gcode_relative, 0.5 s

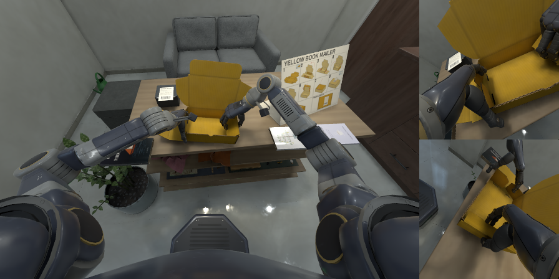R 542 -107 47, 1 -4 -100, 1 100 -4, 37, tips 15 21 124, 24 74 125, 6 74 123, -10 40 63, -21 40 57. L 519 106 59, 9 -20 -98, -100 -2 -9, 96, tips 15 22 117, 21 -116 118, 6 -115 120, -14 -118 115, -28 -114 95. Base. Head 0 54. Camera 104 2 553, 58 0 -81, 0 -100 0

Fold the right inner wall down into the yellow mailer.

T1 G91 G1 X0.4 Y-0.6 Z-0.3 A0.0 B0.0 C0.0 S22.5
T2 G91 G1 X22.6 Y-44.8 Z21.1 A7.7 B4.0 C4.2 S96.0
T2 M100 (thumb) 1.0 -0.5 -0.3
T2 M100 (index) -0.3 6.9 3.7
T2 M100 (middle) 8.6 14.2 8.6
T2 M100 (ring) -8.8 1.1 3.0
T2 M100 (little) 0.4 7.7 5.7
